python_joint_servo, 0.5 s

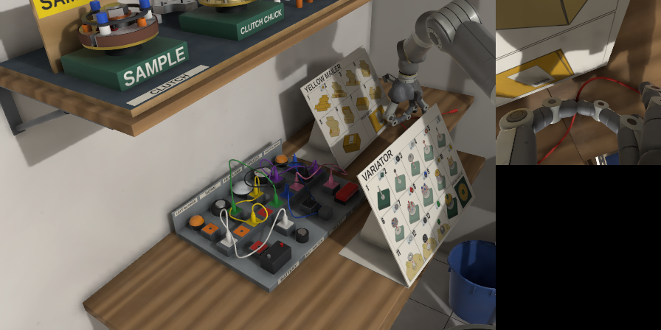R joints 33 55 -33 79 19 58 38, 467 -552 888, 6 -10 -99, -61 -79 4, 0, tips 0 -13 158, 30 102 173, 0 6 161, -30 102 173. Torso joints 770. Base. Camera 293 1013 1739, 38 -74 -55, -91 -41 -8
arm.servo_j([0.576, 0.952, -0.577, 1.371, 0.330, 1.019, 0.657])
arm.gripper.move(0.000)
arm.move_thumb(0.000, -0.013, 0.158)
arm.move_index(0.030, 0.102, 0.173)
arm.move_middle(0.000, 0.006, 0.161)
arm.move_ring(-0.030, 0.102, 0.173)
torso.move(0.770)
base.move(0.000, 0.000, 0.000)

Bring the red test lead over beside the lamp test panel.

arm.servo_j([0.561, 0.840, -0.562, 1.539, 0.383, 0.872, 0.599])
arm.move_thumb(0.000, -0.009, 0.156)
arm.move_index(0.030, 0.100, 0.174)
arm.move_middle(0.000, 0.000, 0.157)
arm.move_ring(-0.030, 0.101, 0.173)
